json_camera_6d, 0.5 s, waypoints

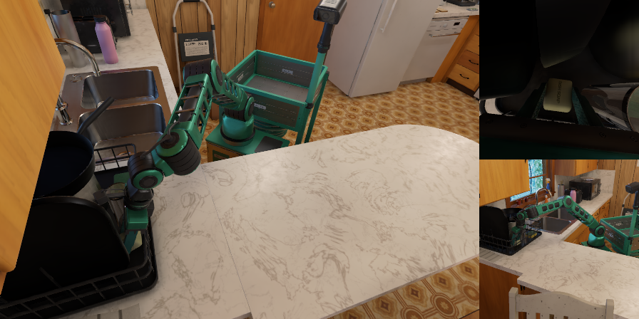R -324 228 760, -40 74 54, -33 -67 67, 57. Camera 752, 5 -72 -69
{"arm": {"position": [-0.324, 0.228, 0.760], "rotation": [-0.856, -0.090, -0.509, -0.328, -0.665, 0.670], "gripper": 0.057}}

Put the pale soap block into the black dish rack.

{"arm": {"position": [-0.325, 0.229, 0.762], "rotation": [-0.857, -0.084, -0.508, -0.331, -0.666, 0.668], "gripper": 0.067}}
